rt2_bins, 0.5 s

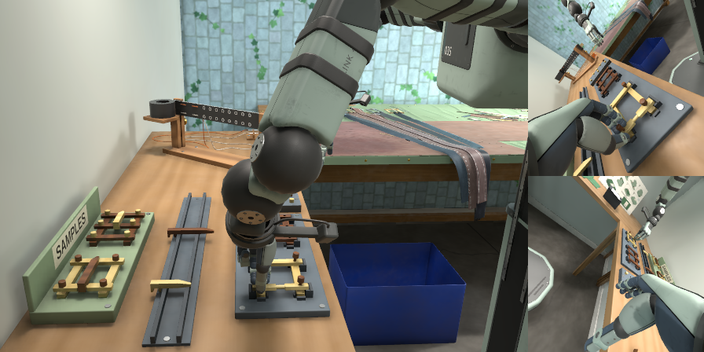R 327 -207 68, -1 0 -100, 36 93 -1, 81, tips 13 -10 103, 18 89 104, 3 90 105, -11 90 102. L 460 286 37, 0 -1 -100, -8 100 -1, 7, tips 13 -30 104, 21 -50 105, 5 -48 104, -8 -33 53. Base. Camera 440 859 399, 3 -94 -34, -100 -3 1

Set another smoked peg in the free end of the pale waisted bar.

0 128 128 128 128 128 128 0 128 128 128 128 128 128 128 128 128 128 128 128 129 128 131 128 128 128 199 128 128 128 127 128 128 128 127 128 128 128 129 128 128 128
